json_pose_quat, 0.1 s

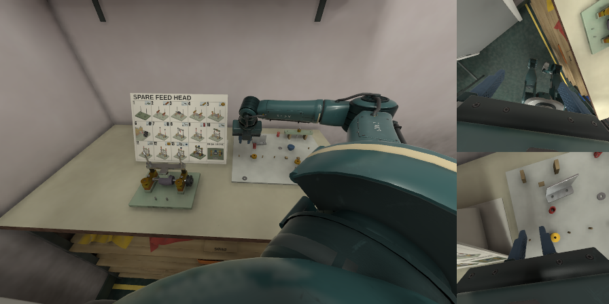R 458 -486 929, 29 -28 -91, -71 -70 -1, 26. L 305 177 1165, 0 0 -100, 0 -100 0, 110. Base. Head -42 40. Camera 92 -57 1330, 57 -51 -64, -67 -74 0
{"right": {"position": [0.458, -0.486, 0.929], "rotation": [0.075, 0.902, -0.379, 0.194], "gripper": 0.026}, "left": {"position": [0.305, 0.177, 1.165], "rotation": [0.001, 1.000, 0.001, 0.000], "gripper": 0.110}, "base": [0.000, 0.000, 0.000], "head": [-0.735, 0.697]}

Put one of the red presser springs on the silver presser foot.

{"right": {"position": [0.452, -0.525, 0.915], "rotation": [0.076, 0.901, -0.379, 0.197]}, "head": [-0.732, 0.698]}
